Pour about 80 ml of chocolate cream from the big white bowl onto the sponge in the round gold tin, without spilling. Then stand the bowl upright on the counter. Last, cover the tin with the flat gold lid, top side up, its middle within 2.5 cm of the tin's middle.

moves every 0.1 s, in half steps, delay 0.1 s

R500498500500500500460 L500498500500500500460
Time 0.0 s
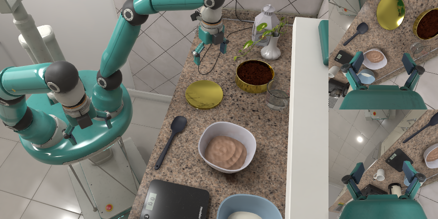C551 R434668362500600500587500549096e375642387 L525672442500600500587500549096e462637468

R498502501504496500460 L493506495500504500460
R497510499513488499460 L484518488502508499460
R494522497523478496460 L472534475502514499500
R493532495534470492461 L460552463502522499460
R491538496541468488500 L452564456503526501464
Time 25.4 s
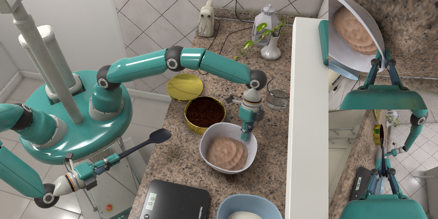C551 R440712365576521561516402513007e351651359 L558733398493593465575528560006e495674446

hold
hold
L499488503
L499478505
L494466506
L493460508
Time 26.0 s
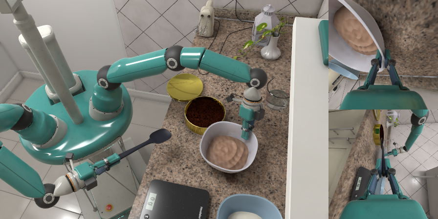C551 R440712365576521561516402513007e351651359 L558731399494594466575527561006e495673446

L495462507498500504500
L497472506
L498486504
hold
hold
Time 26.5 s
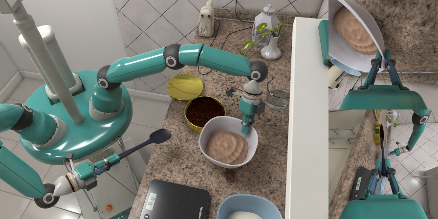C551 R440712365576521561516402513007e351651359 L557725400493594465575528560006e494672446

hold
hold
hold
L497496502
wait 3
L501490518498496501500
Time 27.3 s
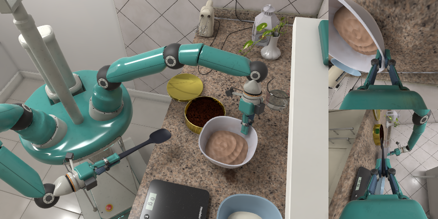C551 R440712365576521561516402513007e351651359 L557725400493594465575528560006e494671447

L504482535498494501500
L503470554498492501500
L500464569498488501500
L499462583500486500500
L497464592502486499500
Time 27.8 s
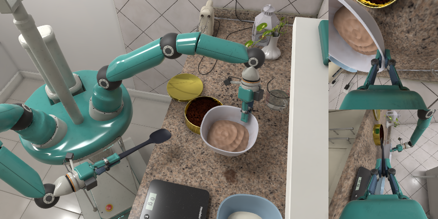C551 R440712365576521561516402513007e351651359 L558719413497593465569528566006e492665454

L496468594503486494500
L496470594504486491500
L495468595507486489500
L494468594510484485500
L490466587513486479500
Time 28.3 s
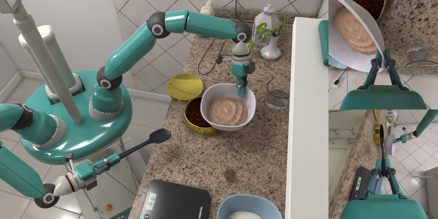C551 R440712365576521561516402513007e351651359 L557712439510595470562517577006e482652467

L487462579515488478500
L488462567517488477500
L488466555518490476500
L486468547519490477500
L484468541519490477500
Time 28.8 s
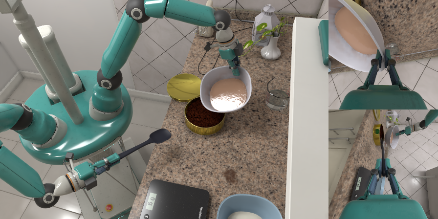C551 R440712365576521561516402513007e351651359 L554703458535593490553489584006e464639474

L484470537519492477500
L484472532519494477500
L484474528519494477500
R501496502 L481476520519494477500
R515494510502498499500 L477476504520496479500
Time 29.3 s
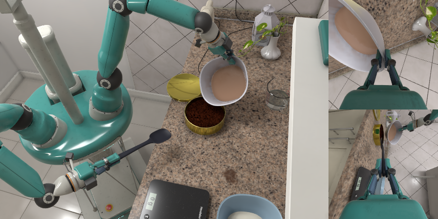C551 R440712365576521561516402513007e351651359 L550697467556582511541461582006e450633477

R532492519501496497500 L473478485522498478500
R546490524502496496500 L472480475521500476500
R556488530504496495500 L470478471521500476500
R558488533504496495500 L467474471521500476500
R558488533502496496500 L467474471521502476500
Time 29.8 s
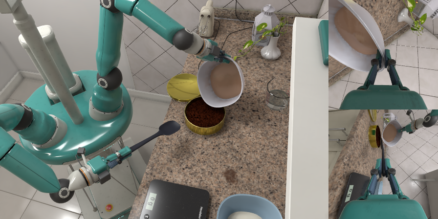C551 R451710371574518565513402511007e359652360 L542692461572564528529436571006e442631480

R558486533502494496500 L468474472519502477500
R557486532504494495500 L472476475517500481500
R547490526504496495500 L477482481513500486500
R534492520 L485486486508500491500
R516494512 L492490493503500494500
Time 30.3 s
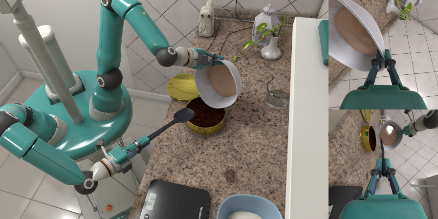C551 R466707380572513569510401509007e371656363 L535686454582545537517421559006e442631481

L496494500501500497500
hold
hold
L500496500501500497500
hold
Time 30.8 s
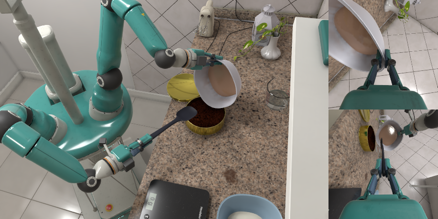C551 R467707381572513568510401509007e373656364 L534686454582543537515420558006e442631481

hold
R499498498
hold
hold
R498496501
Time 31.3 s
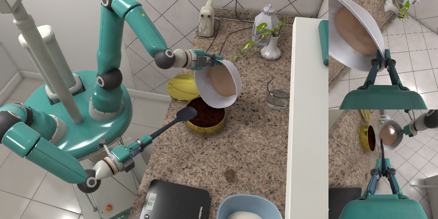C551 R467707380572513568510401509007e373656363 L534686454583542537515420558006e443631481

hold
hold
R499494503501500497500 L493494495504500495500
R498490504502500496500 L484492488508500491500
R496486505503502498500 L474490478514500485500
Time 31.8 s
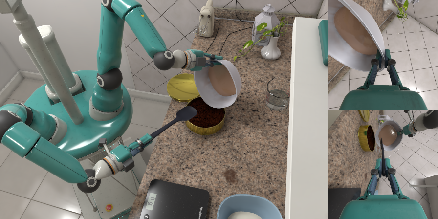C551 R467707381572512568509401509007e373656363 L533685453583540538513418556006e443631481

R495486503503502498500 L466484469518500478500
R497488502502502496500 L453480458520500475500
R497488502 L443480449523500475500
R496486505502500496500 L439480443521500476500
R496486505502502496500 L440480444519500477500
